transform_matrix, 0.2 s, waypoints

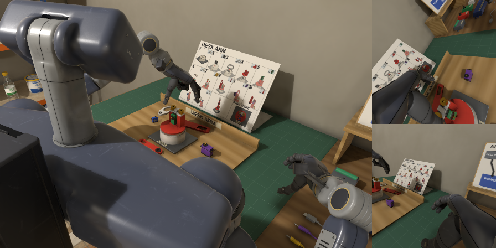R 382 -329 150, 29 53 -80, 95 -3 33, 68, tips 15 5 124, 24 89 125, 6 88 125, -10 40 66, -22 39 59. L 576 76 182, 0 1 -100, -62 78 1, 96, tips 15 12 123, 23 -105 124, 6 -105 126, -10 -40 66, -21 -39 60. Base. Camera -221 -310 657, 76 35 -55, 43 -90 3
right matrix: -0.150 0.945 0.291 0.382 0.846 -0.029 0.532 -0.329 0.511 0.326 -0.796 0.150; gripper: 0.068; thumb: 0.015 0.005 0.124; index: 0.024 0.089 0.125; middle: 0.006 0.088 0.125; ring: -0.010 0.040 0.066; little: -0.022 0.039 0.059
left matrix: -0.784 -0.621 0.000 0.576 -0.621 0.784 0.009 0.076 -0.006 0.007 -1.000 0.182; gripper: 0.096; thumb: 0.015 0.012 0.123; index: 0.023 -0.105 0.124; middle: 0.006 -0.105 0.126; ring: -0.010 -0.040 0.066; little: -0.021 -0.039 0.060
base: 0.000 0.000 0.000

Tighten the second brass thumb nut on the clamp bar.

right matrix: -0.150 0.945 0.290 0.382 0.846 -0.029 0.532 -0.330 0.512 0.325 -0.795 0.150; thumb: 0.015 0.006 0.124; little: -0.021 0.039 0.059
left matrix: -0.776 -0.631 -0.001 0.575 -0.631 0.776 0.009 0.076 -0.005 0.008 -1.000 0.182; thumb: 0.015 0.008 0.124; index: 0.023 -0.102 0.125; middle: 0.007 -0.104 0.125
